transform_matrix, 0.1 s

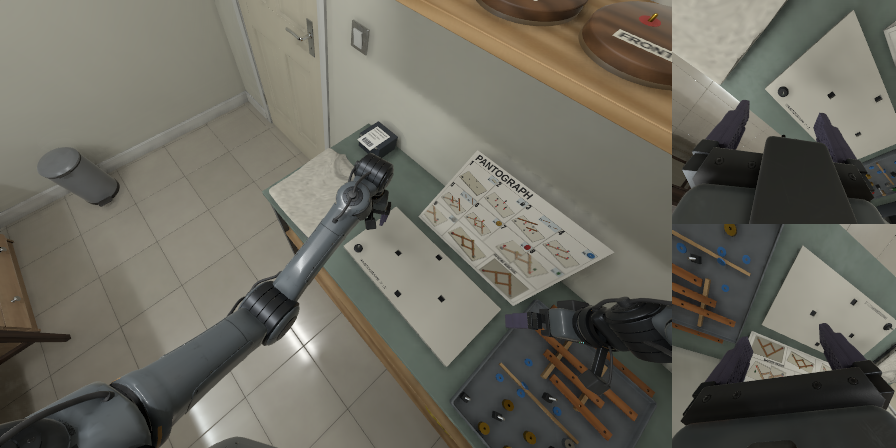R 353 -402 268, 7 6 -100, -3 100 6, 94. L 571 9 201, 0 0 -100, 0 -100 0, 94. Base. Camera 220 14 865, 42 10 -90, 23 -97 0
right matrix: -0.997 -0.032 0.067 0.353 -0.028 0.998 0.065 -0.402 -0.068 0.063 -0.996 0.268; gripper: 0.094
left matrix: 1.000 0.000 0.000 0.571 0.000 -1.000 0.000 0.009 0.000 0.000 -1.000 0.201; gripper: 0.094
base: 0.000 0.000 0.000

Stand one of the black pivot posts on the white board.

right matrix: -0.994 -0.044 0.104 0.350 -0.035 0.995 0.092 -0.405 -0.108 0.088 -0.990 0.247
